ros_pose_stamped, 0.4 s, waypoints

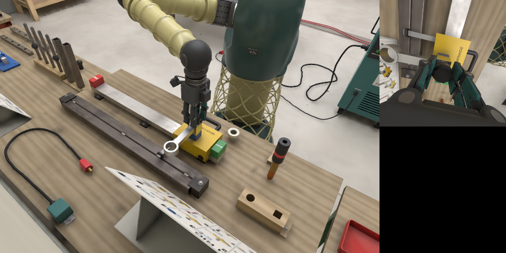R 792 -99 1026, -1 1 -100, -93 35 1, 39. Base. Camera 1385 93 1611, -66 -24 -71, -35 94 1
pose: {position: {x: 0.7925, y: -0.0990, z: 1.0259}, orientation: {x: -0.568, y: 0.823, z: 0.007, w: 0.002}}
gripper: {position: 0.0386}
base: {forward: 0.0000, left: 0.0000, turn_left: 0.000}

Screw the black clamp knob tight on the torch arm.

pose: {position: {x: 0.7927, y: -0.0993, z: 1.0257}, orientation: {x: -0.568, y: 0.823, z: 0.007, w: 0.002}}
gripper: {position: 0.0547}
